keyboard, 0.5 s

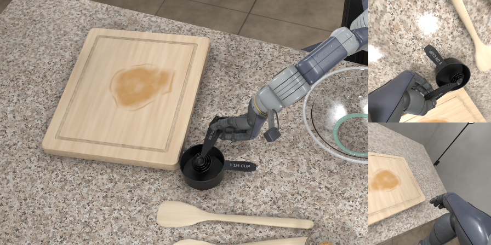R -179 1008 1338, 0 100 0, -93 0 -36, 96, tips 15 -12 123, 21 106 124, 4 106 125, -13 107 122, -28 104 102. L -46 1173 859, -94 30 18, -31 -95 -2, 8, tips 16 -39 124, 21 -62 126, 4 -60 125, -13 -86 122, -29 -93 108. Camera 1264, -9 80 60, 99 11 0

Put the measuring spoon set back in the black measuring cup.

L> a1 f14 x8
